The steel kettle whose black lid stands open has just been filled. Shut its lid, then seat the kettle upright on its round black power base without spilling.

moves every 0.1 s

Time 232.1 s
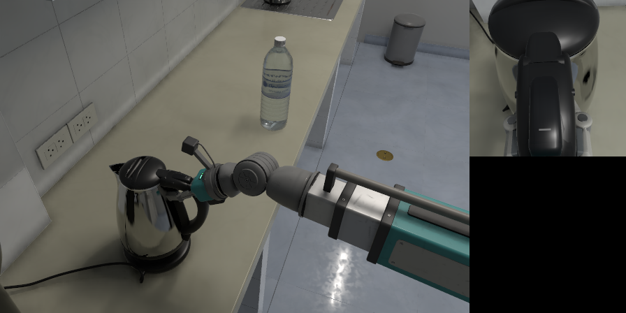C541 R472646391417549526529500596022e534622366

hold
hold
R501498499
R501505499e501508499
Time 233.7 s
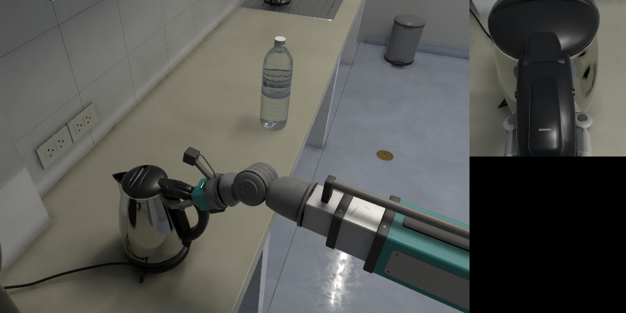C541 R472652391417549526530500596022e534628366

R499497499501499502500
R497497500501497501500
R495497502501494501500
R495496504502491502500
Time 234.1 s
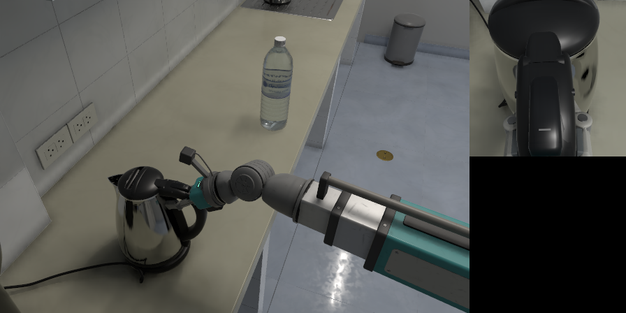C541 R470653391416550521525500597022e532628368

R493497505501489502500
R491497506501487502500
R489497507501485502500
R488497508501484502500
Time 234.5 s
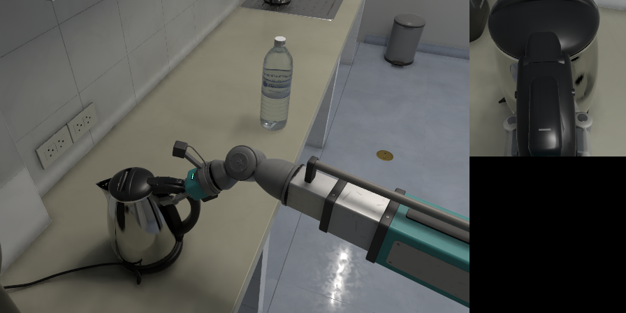C541 R466653394414550501501499600022e529628378

R487497509501483502500
R487497508501484502500
R488496506501487502500
R491496504501489502500
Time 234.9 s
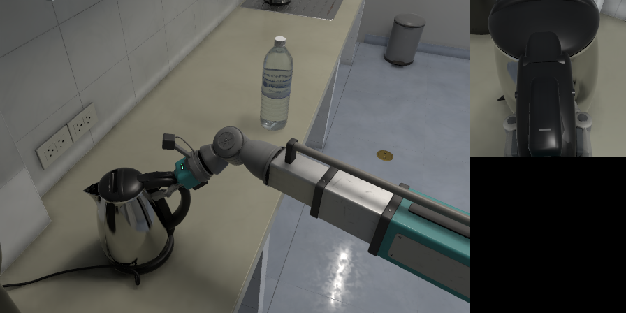C541 R460653398415550482478499598022e522628390

R495496502501494502500
hold
R501496500
hold
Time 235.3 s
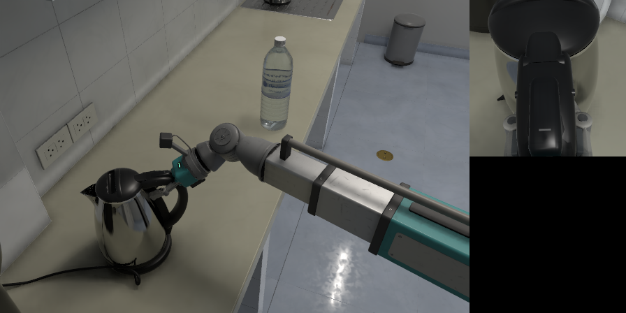C541 R459653398416550479475498597022e520628393

R500496501500500502500
R498496502500497502500
R494496503501493502500
R489496505501489502500
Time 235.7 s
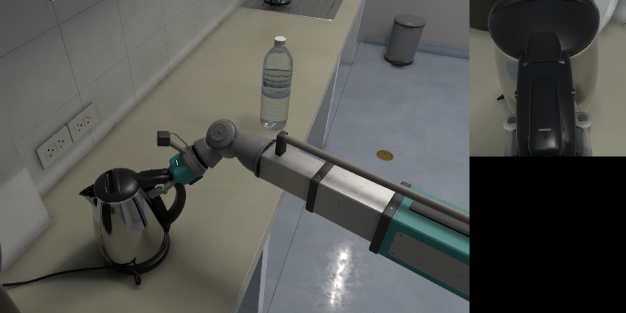C541 R458653399417550475470498595022e518628396

R486496506500486502500
R484497507500485502500
R482497507501484502500
R481497506501483502500
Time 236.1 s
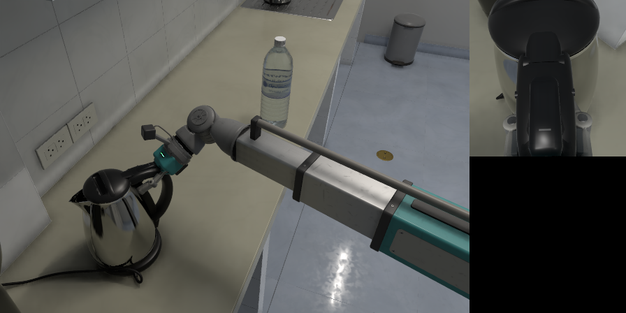C541 R450653402428551454445499584022e506628408

R481498506500484502500
R481497506501484502500
R481497506501484503500
R482497505500487502500
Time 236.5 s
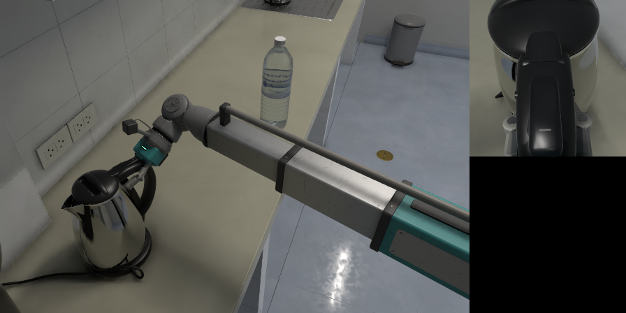C541 R442653405442551437426499567022e491628419

R486497503500490502500
R492497501
R498497499500499502500
hold
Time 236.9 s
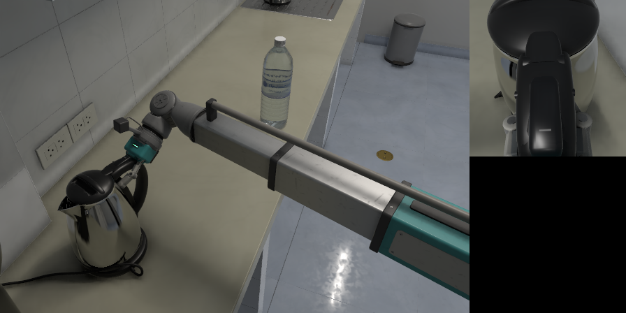C541 R439653405446551433421498562021e484628423

hold
R496497500500497502500
R491497501500493502500
R485497503500489502500
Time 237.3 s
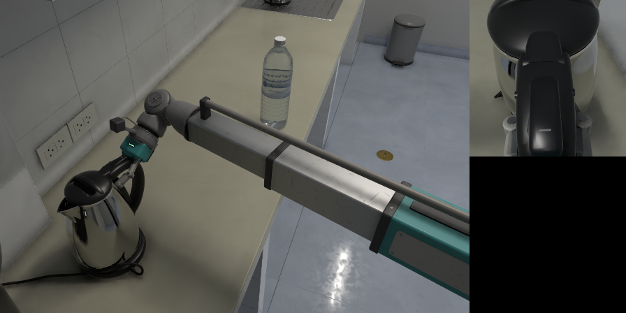C541 R436653406452551429417498555021e481628424

R481497504500487502500
R479497504500485502500
R478497503500484502500
R478497502500485502500
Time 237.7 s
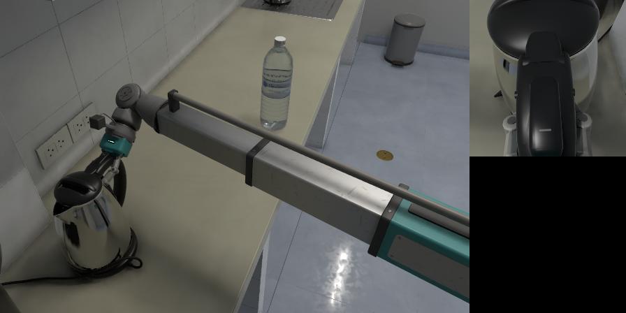C541 R427653407471551419406499534021e464628431

R479497501500487502500
R483497501500489502500
R486497501500491502500
R490497501500494502500
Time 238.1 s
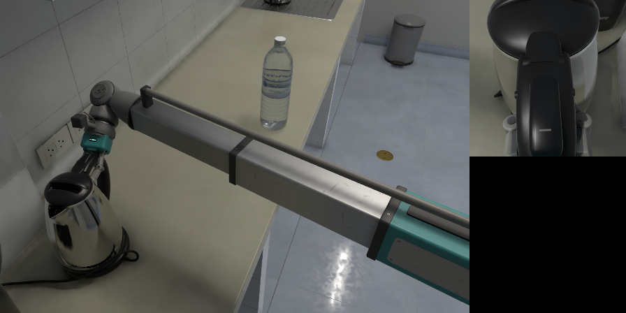C541 R420653407485552416401499517021e449627434

R493498500499497501500
R497498500
R499498500499500501500
hold
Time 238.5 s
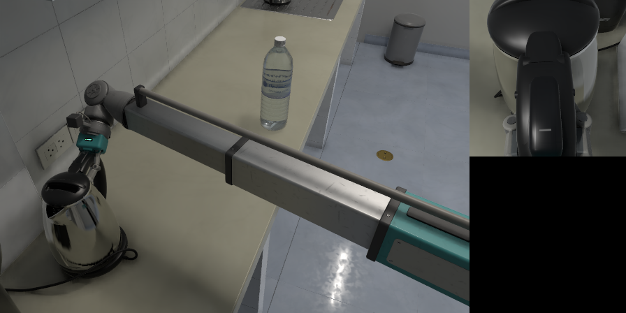C541 R419653407487552415401499515021e445627434

hold
R502497500500500502500
R503497500
R505498502
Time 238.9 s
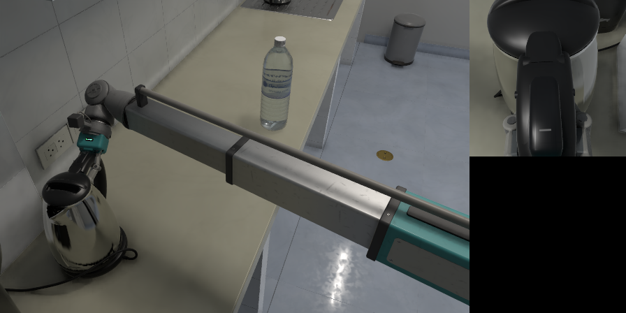C541 R419653407486552416401498515021e446627434

R507498503499499501500
R508498504499498501500
R507498503499498500500
R504498502498498499500
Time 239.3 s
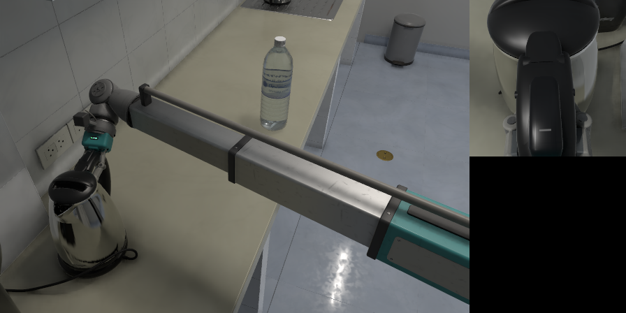C541 R422653409488552415401498513021e448627435

R502498501
hold
hold
R499497500499500499500
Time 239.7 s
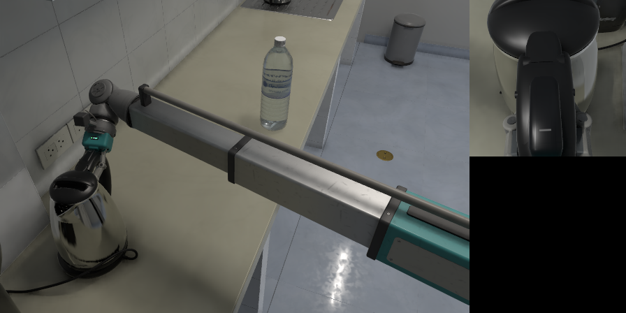C541 R422653409488552415401498512021e448627436

R496497499
R495497499
R495497498
R498497499498500499500
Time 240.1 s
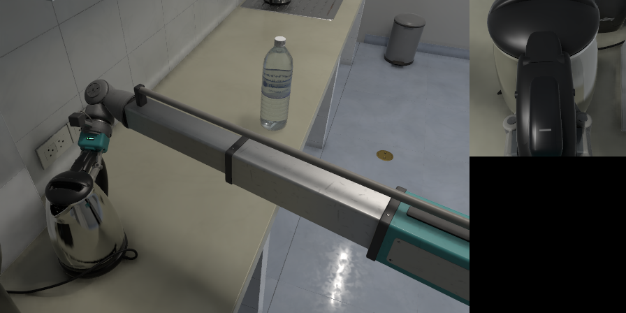C541 R420653408489552415401499512021e445627435

hold
hold
R501499499499500499540
R501499499499500499540
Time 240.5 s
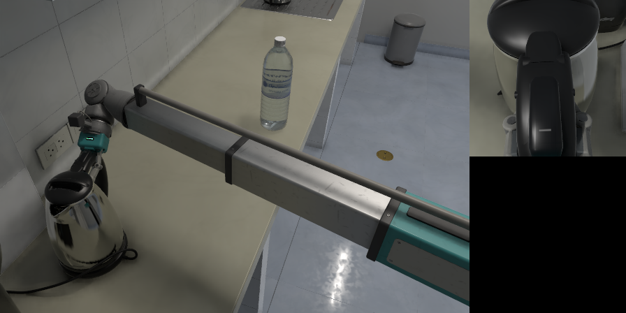C541 R420653408489552415401500512022e445628435

R500499499499500499540
R500499500500500499540
hold
R500500500500500500500
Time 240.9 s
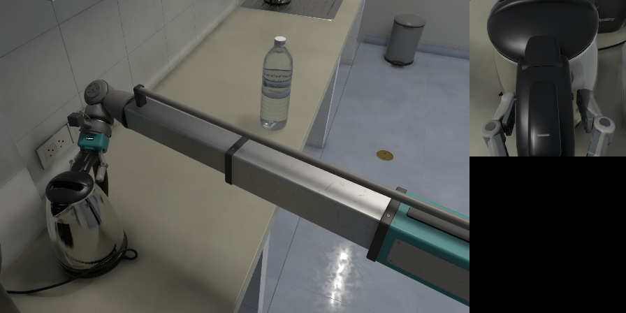C541 R420653408490551415401501512051e445628435

R500499500
hold
hold
hold
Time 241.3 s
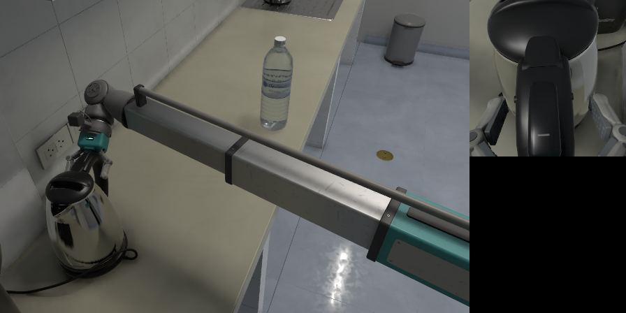C541 R420653408490551414401501512069e445628435

R500500501
R501500505500501500500
R501500511500502500500
R502499523500503500500
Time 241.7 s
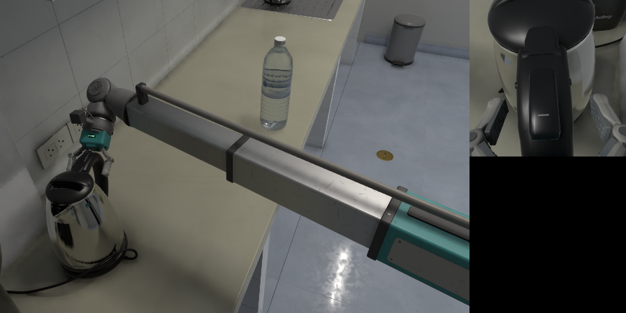C541 R420653412488551415401501514069e446628437

R504500534500505500500
R505500542500506500500
R505499544500507500500
R504500538500506500500
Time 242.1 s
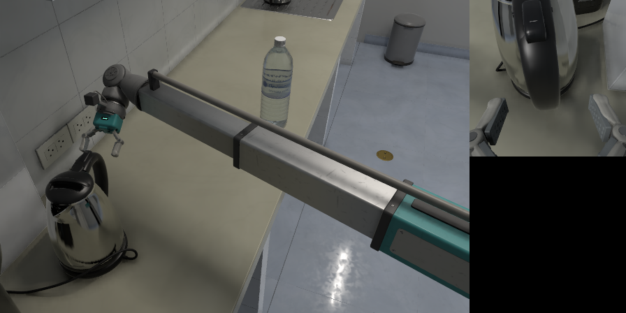C541 R422653430480551416403501524069e450628453

R504500528500504500500
R502500514
hold
hold
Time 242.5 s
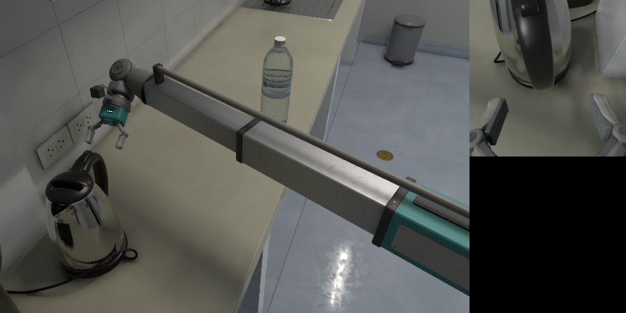C541 R423653435478551417403501526069e452628459

hold
hold
hold
hold
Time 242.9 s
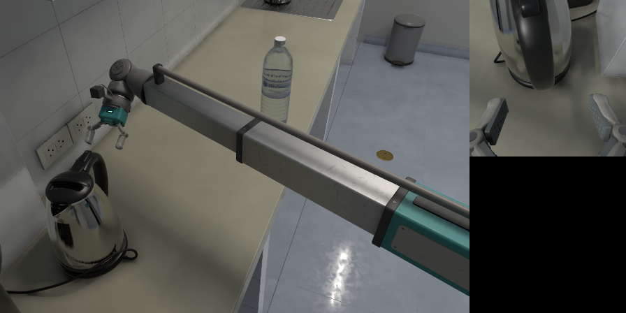C541 R423653435478551417403501526069e452628459

hold
hold
hold
hold
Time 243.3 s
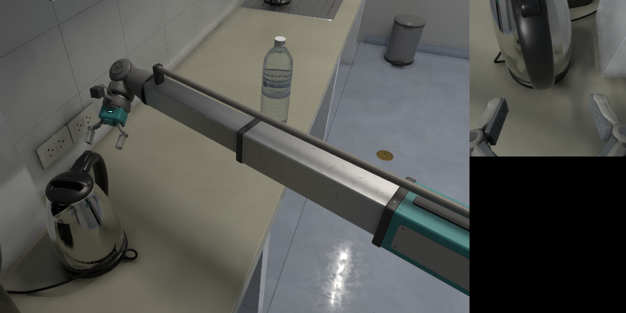C541 R423653435478551417403501526069e452628459

done
